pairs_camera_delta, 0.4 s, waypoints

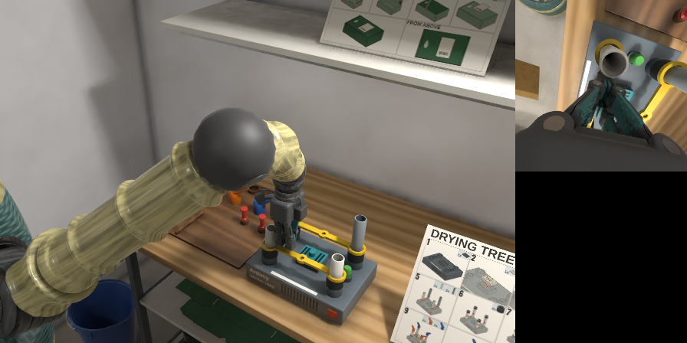R 74 182 1265, 0 84 54, 58 -44 69, 0. Camera 988, 0 -84 -54

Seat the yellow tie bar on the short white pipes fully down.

position x=+0 y=+9 z=+5 grip=+1
